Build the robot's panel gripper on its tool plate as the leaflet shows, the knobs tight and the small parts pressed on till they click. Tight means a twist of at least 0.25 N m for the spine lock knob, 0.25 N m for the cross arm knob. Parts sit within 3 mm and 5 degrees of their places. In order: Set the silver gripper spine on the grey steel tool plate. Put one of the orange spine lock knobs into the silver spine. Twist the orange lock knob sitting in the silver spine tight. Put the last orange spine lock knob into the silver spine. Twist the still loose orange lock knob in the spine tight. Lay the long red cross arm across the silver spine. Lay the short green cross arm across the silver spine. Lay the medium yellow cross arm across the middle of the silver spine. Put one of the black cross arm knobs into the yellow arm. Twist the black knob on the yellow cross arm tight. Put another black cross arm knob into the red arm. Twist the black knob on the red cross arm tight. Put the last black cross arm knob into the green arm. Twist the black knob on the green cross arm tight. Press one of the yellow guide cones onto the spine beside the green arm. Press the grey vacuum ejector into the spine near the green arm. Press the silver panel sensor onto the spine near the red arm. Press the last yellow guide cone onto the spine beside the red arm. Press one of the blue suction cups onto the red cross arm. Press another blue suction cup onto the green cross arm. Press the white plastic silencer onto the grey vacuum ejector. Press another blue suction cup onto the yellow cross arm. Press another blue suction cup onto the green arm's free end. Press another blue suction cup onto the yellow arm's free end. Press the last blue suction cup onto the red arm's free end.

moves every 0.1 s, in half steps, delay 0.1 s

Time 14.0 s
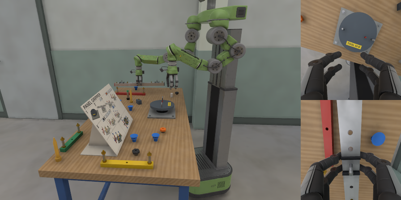C519 R472616720500600500504500600033t518476646i518525646m482525646r482475646e545548694 L539587582500600500481500598046t518531646i518469646m482469646r482531646e611553580

hold
L505496497
hold
hold
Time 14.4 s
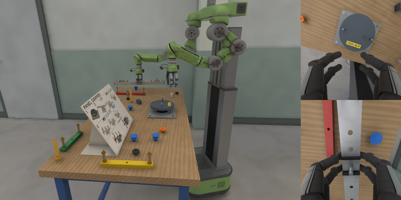C519 R472614720500600500504500600033t518476646i518525646m482525646r482475646e544543694 L538584582500600500481500598046t518531646i518469646m482469646r482531646e611547580

hold
R504486493499512502500
R509484486499524502500
R514478475500546500500
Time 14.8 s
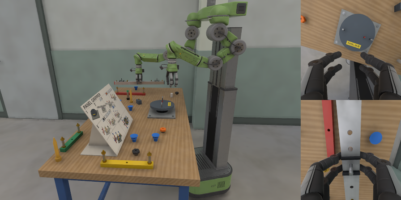C519 R472613720500600500509500600033t518476646i518525646m482525646r482475646e545543694 L538584582500600500481500598046t518531646i518469646m482469646r482531646e611547580

R518472468500566500500
R521468460500586500500
R523466455500594500500
R521464452500598500500
